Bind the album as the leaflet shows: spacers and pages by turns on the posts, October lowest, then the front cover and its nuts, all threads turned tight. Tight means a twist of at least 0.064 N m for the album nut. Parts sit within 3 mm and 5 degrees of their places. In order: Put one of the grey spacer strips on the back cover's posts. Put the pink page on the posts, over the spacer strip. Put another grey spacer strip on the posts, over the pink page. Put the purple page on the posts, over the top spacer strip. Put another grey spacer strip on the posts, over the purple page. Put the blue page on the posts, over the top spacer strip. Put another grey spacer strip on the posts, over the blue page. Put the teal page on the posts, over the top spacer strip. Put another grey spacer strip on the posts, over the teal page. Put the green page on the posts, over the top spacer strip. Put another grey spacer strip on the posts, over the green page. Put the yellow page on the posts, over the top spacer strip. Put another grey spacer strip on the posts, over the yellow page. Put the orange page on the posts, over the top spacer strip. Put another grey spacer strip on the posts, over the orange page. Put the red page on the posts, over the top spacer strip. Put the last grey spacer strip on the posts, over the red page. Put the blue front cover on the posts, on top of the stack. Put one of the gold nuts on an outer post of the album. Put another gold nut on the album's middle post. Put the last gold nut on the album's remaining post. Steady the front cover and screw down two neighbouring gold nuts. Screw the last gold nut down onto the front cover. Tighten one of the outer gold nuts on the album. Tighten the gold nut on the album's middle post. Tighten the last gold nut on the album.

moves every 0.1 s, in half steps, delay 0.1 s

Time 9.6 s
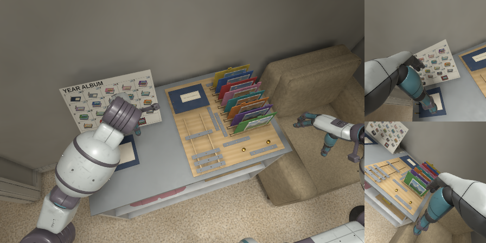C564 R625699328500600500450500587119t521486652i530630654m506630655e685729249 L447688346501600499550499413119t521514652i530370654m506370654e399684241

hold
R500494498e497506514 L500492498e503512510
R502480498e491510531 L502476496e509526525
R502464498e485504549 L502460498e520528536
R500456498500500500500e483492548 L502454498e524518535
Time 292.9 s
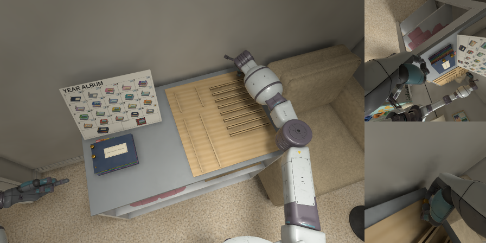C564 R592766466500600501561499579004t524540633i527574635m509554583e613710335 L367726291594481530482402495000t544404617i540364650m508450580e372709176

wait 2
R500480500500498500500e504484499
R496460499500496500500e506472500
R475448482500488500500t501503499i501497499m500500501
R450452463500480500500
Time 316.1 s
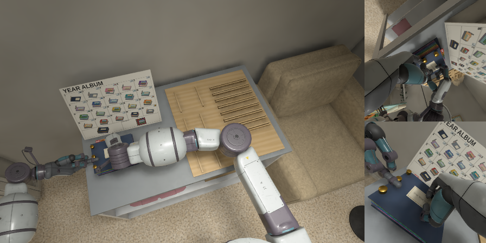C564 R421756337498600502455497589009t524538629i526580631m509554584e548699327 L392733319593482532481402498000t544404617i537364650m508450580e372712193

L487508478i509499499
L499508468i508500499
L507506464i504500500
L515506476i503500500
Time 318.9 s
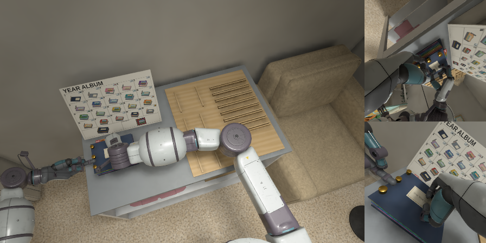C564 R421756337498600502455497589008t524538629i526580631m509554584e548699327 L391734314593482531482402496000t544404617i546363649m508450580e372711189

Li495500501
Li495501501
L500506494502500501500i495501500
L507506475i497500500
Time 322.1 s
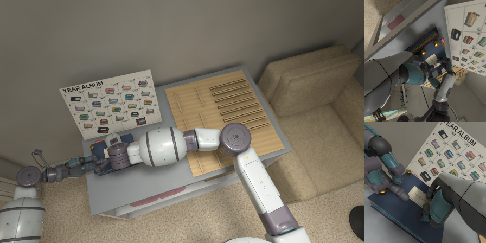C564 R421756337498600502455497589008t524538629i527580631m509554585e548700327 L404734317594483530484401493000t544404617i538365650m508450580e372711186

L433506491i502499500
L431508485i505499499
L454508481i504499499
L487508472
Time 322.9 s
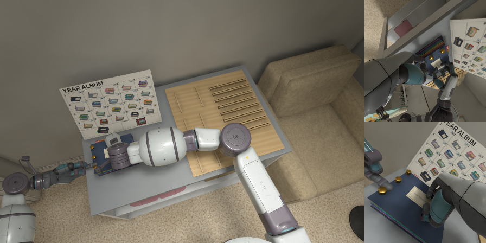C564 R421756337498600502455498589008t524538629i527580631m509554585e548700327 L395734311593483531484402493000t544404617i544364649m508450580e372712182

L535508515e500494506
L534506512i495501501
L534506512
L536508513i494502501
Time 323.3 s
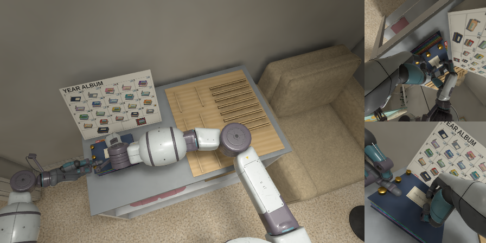C564 R421756337498600502455498589008t524538629i527580631m509554585e548699327 L401733313594483531485401492000t544404617i545363649m508450580e372711182

L525508520i493502501
L507508532i492502501
L482508527i492501501
L452506508i496500500
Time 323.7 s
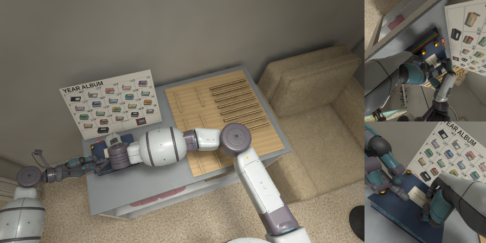C564 R421756337498600502455497589008t524538629i527580631m509554585e548699327 L405734317594483530485401493000t544404617i538365650m508450580e372711186

L436506489i502499499
L431506484i504499499
L448508490
L475508499i502499500
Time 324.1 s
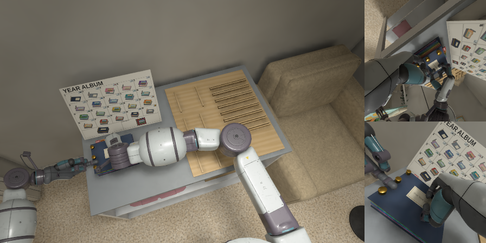C564 R421756337498600502455497589008t524538629i527580631m509554585e548699327 L392734314593482531484402494000t544404617i539365650m508450580e372712187

L494506506
hold
hold
hold
L478506501498500499500
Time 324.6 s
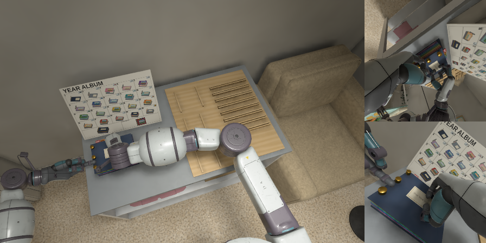C564 R421756337498600502455498589008t524538629i527580631m509554585e548699327 L391734314593482531483402494000t544404617i540364650m508450580e372712187

L464506500e500492506
L455506520
L458506544498500499500
L471508562
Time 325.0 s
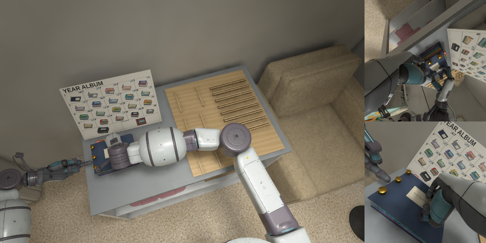C564 R421756337498600502455497589008t524538629i526580631m509554585e548699327 L385733314593482531483402494000t544404617i540364650m508450580e372711190

L489506564
L511506546
L524508528
L522506515
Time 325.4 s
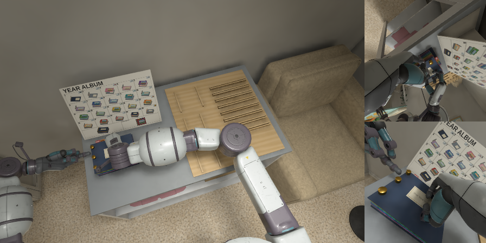C564 R421756337498600502455498589008t524538629i527580631m509554585e548699327 L383733325594483531483402495000t544404617i540364650m508450580e373712202

L514506507
L512508491
L511508476
L514506484
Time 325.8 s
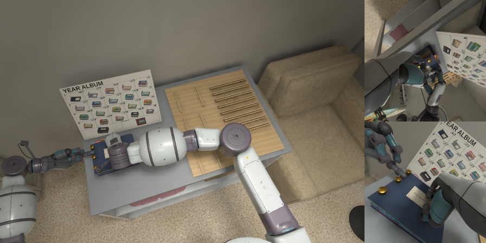C564 R421756337498600502455498589008t524538629i527580631m509554585e548699327 L388733325593483531483402495000t544404617i540364650m508450580e373712200

L523506502
L529508513e500494500
L531506514i496502501e501494498
L531506514497500497500i495502501e501498498
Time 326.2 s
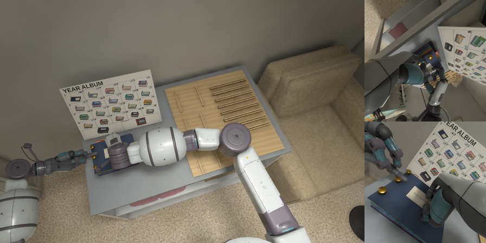C564 R421756337498600502455498589008t524538629i527580631m509554585e548699327 L392733324593483532484401494000t544404617i544363649m508450580e372712196

L534508512
L534506512i494503501
L529506513i493503501
L515508524
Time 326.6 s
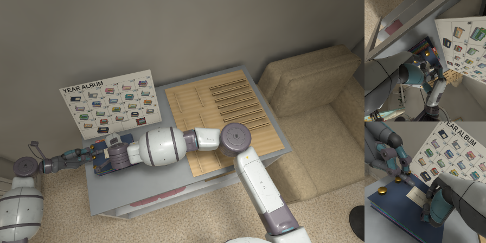C564 R421756337498600502455498589008t524538629i527580631m509554585e548699327 L399733326593483531485401493000t544404617i545364649m508450580e373712196

L502508537i492502501
L490508545i494501501
L480508544i500499500
L473508526i503498499
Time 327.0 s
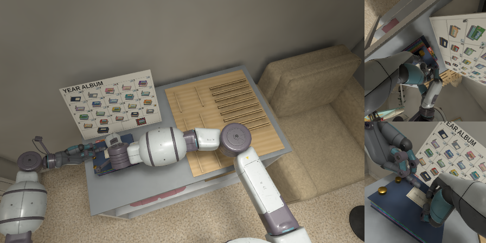C564 R421756337498600502455497589008t524538629i527580631m509554585e548699327 L400733332593483531484402494000t544404617i536366650m508450580e373713203

L464508510i505496499e502494513
L461510503i505496499
L460510500i505496498
Rm500500499 L460512500i507496498
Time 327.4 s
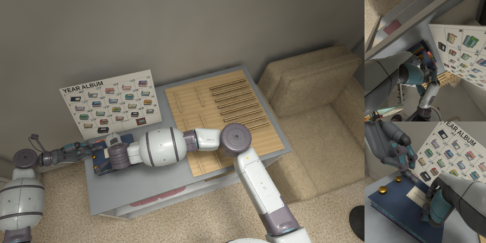C564 R421756337498600502455497589008t524539629i526580631m509554585e548699327 L395733333593482533482402497000t544404617i534366651m508450580e374712206

L458512499i508495498
L458512499i509493497
L463510497i509495498
L479508488i510497498
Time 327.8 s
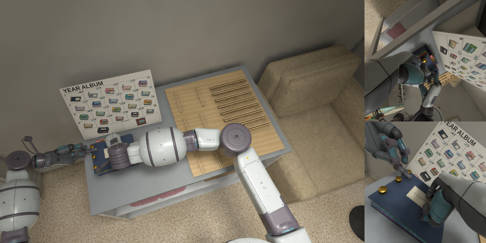C564 R421756337498600502455497589008t524538629i526580631m509554585e548699327 L389733331593482532482402497000t544404617i536363650m508450580e374712206

L494508475i510498499
L504506465i508500499
L509508465i504500500
L516508485i501500500
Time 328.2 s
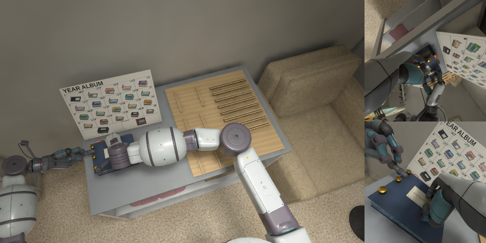C564 R421756337498600502455497589008t524538629i526580631m509554585e548699327 L388733325593482532483402495000t544404617i546362648m508450580e373712200

L524506504i499502501
L529506515i497502501e499494502
L529508515i496502501e499494502
L529506515i494502501e500496500
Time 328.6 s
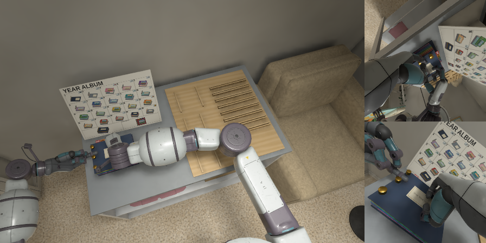C564 R421756337498600502455498589008t524538629i527580631m509554584e548699327 L393733324593483532483402494000t544404617i549363649m508450580e373712196

Rm500500501 L531506514i493502501
L531506514i492502501
L529506515i492502501
L515506524i492502501
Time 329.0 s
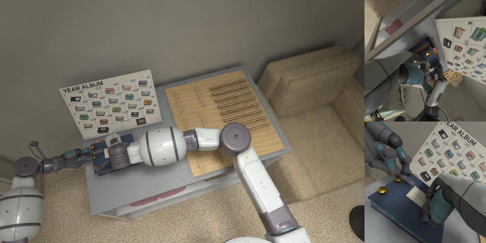C564 R421756337498600502455498589008t524538629i527580631m509554585e548699327 L399734326593483531484401493000t544404617i546364649m508450580e372712196

L503506537i491502501
L490506545i491502501
L480508544i498499500
L474508525i503498500
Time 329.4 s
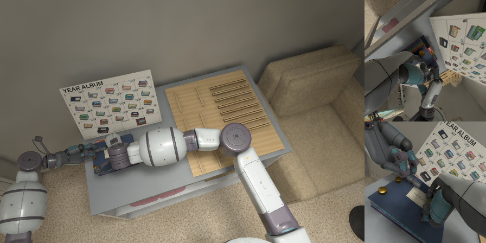C564 R421756337498600502455497589008t524538629i527580631m509554585e548699327 L400733332593483531484402494000t544404617i536366650m508450580e373712203

L465508509
L458508504i509496499
L459508502i508497499
Rm500500499 L460510500i509497498e501494504
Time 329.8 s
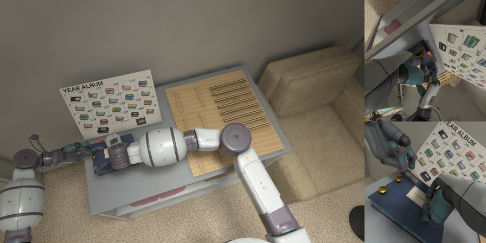C564 R421756337498600502455497589008t524539629i526580631m509554585e548700327 L395733333593482533482402497000t544404617i534366651m508450580e374713205

L455512501i510497498
L457512501i508495498
R499548502 L460512500i509493497
L477508487i510495497
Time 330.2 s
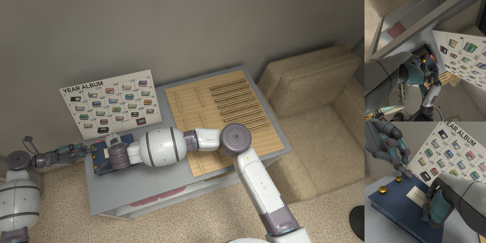C564 R421756337498600502455497589008t524538629i526580631m509554585e548699327 L389733331593482532481402497000t544404617i537366650m508450580e374712206

L493508478
L497508484i508497498
hold
Li503499500
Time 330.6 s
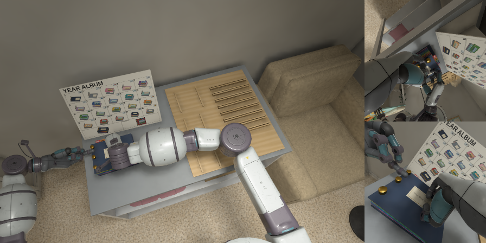C564 R421756337498600502455497589008t524538629i526580631m509554584e548699327 L387733327593482532482402496000t544404617i546362648m508450580e373712202

L496508505i501500500
L496508501i500501500
L499508485502500501500i498501501
L506508472502502501500i494501501
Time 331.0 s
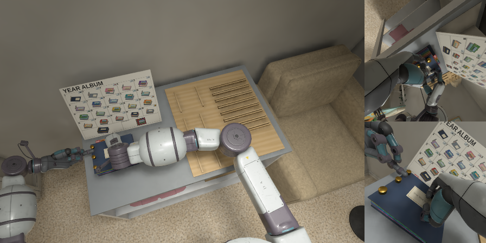C564 R421756337498600502455497589008t524538629i526580631m509554584e548699327 L387733326593482532483402495000t544404617i548362648m508450580e373712201

L513506481i493501501
L522506504i497502501
L529508513i493503501
L531506514i493503502
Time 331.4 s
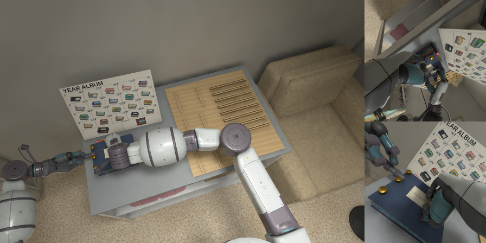C564 R421756337498600502455497589008t524538629i527580631m509554584e548699327 L390733323593483531484402493000t544404617i546362648m508450580e372712196

R499546502 L531506514i492502501e501494498
L536506513i493503502
L535506510i493504502
L532506512i492503502
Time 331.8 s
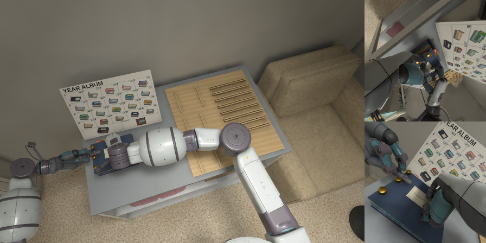C564 R421756337498600502455498589008t524538629i527580631m509554584e548700327 L397734325594483531485401492000t544404617i545363649m508450580e372712196

R501544503m500500501 L517506523
L499510538i492500500
L487512546i494499500
R499546502 L482508544i500498499
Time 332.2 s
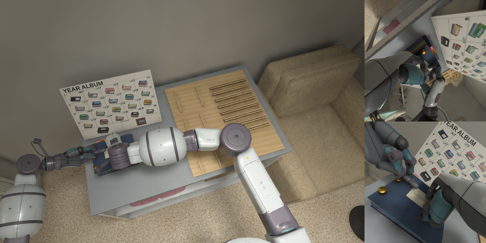C564 R421756337498600502455497589008t524538629i527580631m509554585e548700327 L400733329594483530485401493000t544404617i538367651m508450580e373712200

L474506525i503498499
L465506509
L461508503i508497499
L461508501i507497499e501494503
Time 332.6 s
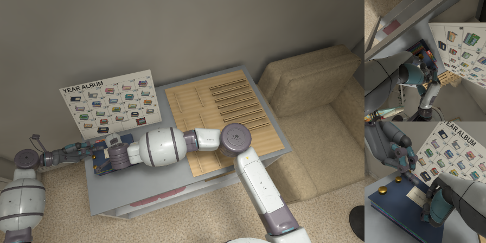C564 R421756337498600502455497589008t524539629i526580631m509554585e548700327 L396733333593483532483402496000t544404617i534366650m508450580e374713205

Rm500500499 L460510500i509496498
L458510499i507496498
L460510500i508496498
L462508499i508496498
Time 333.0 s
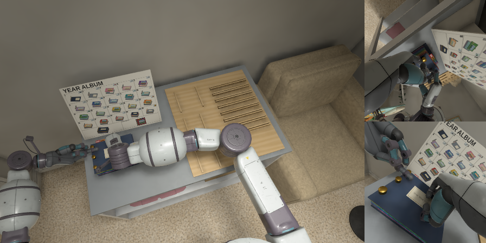C564 R421756337498600502455497589008t524538629i526580631m509554585e548700327 L390733331593482531482402496000t544404617i536365650m508450580e374712206

L479508488i509498498
L497508478i509499499
L524506492i507500499
L546506513i503500500
